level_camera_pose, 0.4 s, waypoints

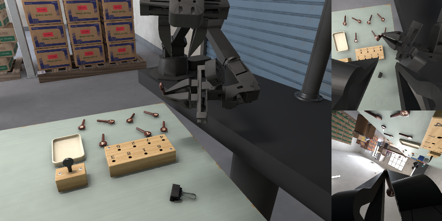R 1 245 570, -98 9 16, -8 60 -80, 6. L 28 115 482, -4 96 29, 100 5 -4, 33. Camera 381, -1 45 89, 100 1 0
R500561393402509516492560420006 L507529371496596529600505496033

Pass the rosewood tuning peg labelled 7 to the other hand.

R502559389400497507493567426000 L501535376494595530600508495033
